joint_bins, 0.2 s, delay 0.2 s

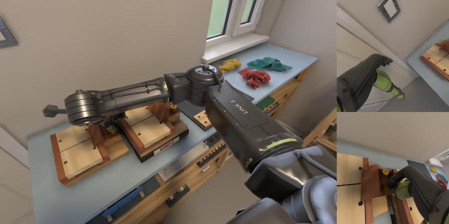R joints 89 13 -92 96 51 -102 107, 516 -21 97, 4 -3 -100, 89 -46 5, 3, tips 7 38 123, 24 55 125, 6 56 126, -9 40 66, -21 39 59. L joints 110 65 -74 102 83 -92 36, 478 330 318, 0 0 -100, -100 0 0, 96, tips 15 12 123, 21 -106 124, 4 -106 125, -13 -107 122, -28 -104 102. Torso joints 344. Base. Camera 94 -37 518, 65 -33 -69, -45 -89 0

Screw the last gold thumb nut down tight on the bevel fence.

131 102 119 71 166 110 176 18 131 128 128 127 129 129 128 128 128 128 128 128 128 128 128 128 128 128 128 128 128 128 255 128 128 128 128 128 128 128 128 128 128 128 128 128 128 128 128 128 128 128
